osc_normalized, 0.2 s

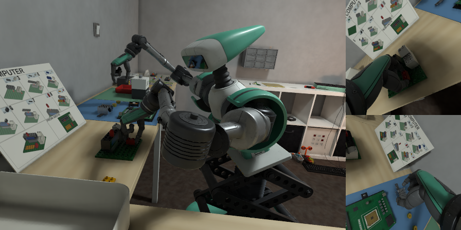R 561 -306 188, -1 0 -100, 91 42 -1, 25, tips 15 19 124, 15 74 125, 6 44 74, -10 40 66, -21 39 60. L 494 30 30, 2 2 -100, -98 20 -2, 13, tips 14 -29 124, 15 -68 125, 7 -44 63, -10 -43 56, -22 -42 51. Base. Camera 464 778 379, -15 -94 -31, -99 14 6

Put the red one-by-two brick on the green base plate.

[0.000, 0.000, 0.000, 0.000, 0.000, 0.000, 0.50, 0.000, 0.000, 0.000, 0.000, 0.000, 0.000, 0.000, 0.000, 0.000, 0.000, 0.000, 0.000, 0.000, 0.000, 0.000, -0.005, -0.001, 0.013, 0.000, -0.001, 0.021, 0.99, 0.000, 0.000, 0.000, 0.000, 0.000, 0.000, 0.000, 0.000, 0.000, 0.000, 0.000, 0.000, 0.000, 0.000, 0.000, 0.000, 0.000, 0.000]
